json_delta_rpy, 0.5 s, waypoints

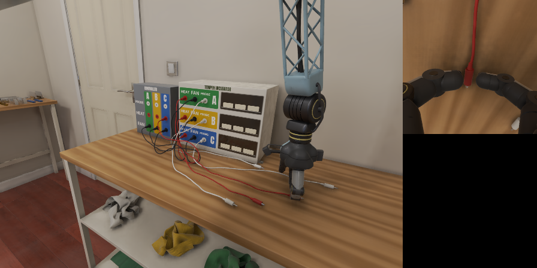R 658 -303 841, 1 -7 -100, 97 23 -1, 16, tips 0 -21 158, 30 125 157, 0 18 160, -30 123 158. Camera 39 -326 1222, 81 49 -33, 53 -85 3

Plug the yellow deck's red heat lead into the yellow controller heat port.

{"arm": {"position": {"x": -0.8, "y": 1.4, "z": -20.9}, "rotation": {"roll": 0.0, "pitch": -0.2, "yaw": 0.0}, "thumb": {"thumb_x": 0.0, "thumb_y": 0.4, "thumb_z": 0.1}, "index": {"index_x": 0.0, "index_y": -0.2, "index_z": -0.6}, "middle": {"middle_x": 0.0, "middle_y": 0.1, "middle_z": -0.1}, "ring": {"ring_x": 0.0, "ring_y": 2.1, "ring_z": -2.0}}}
